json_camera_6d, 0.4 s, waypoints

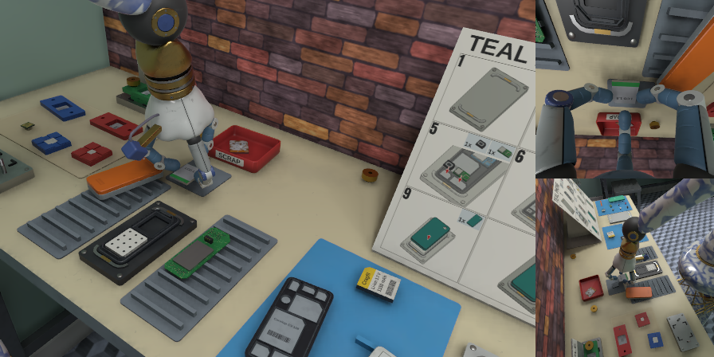R -113 -16 669, 5 67 74, -52 -61 59, 32, tips 0 -26 133, 22 14 133, -17 10 131. Base. Camera 407, 7 -82 -57
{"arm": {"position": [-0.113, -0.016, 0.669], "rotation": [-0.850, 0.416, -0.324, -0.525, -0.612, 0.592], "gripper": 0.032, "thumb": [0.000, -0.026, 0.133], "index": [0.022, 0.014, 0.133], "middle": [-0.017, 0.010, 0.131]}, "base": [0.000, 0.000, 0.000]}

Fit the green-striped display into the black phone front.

{"arm": {"position": [-0.136, 0.024, 0.608], "rotation": [-0.861, 0.398, -0.316, -0.507, -0.618, 0.602], "gripper": 0.017, "thumb": [0.000, -0.024, 0.132], "index": [0.019, 0.010, 0.131], "middle": [-0.017, 0.010, 0.131]}, "base": [0.000, 0.000, 0.000]}
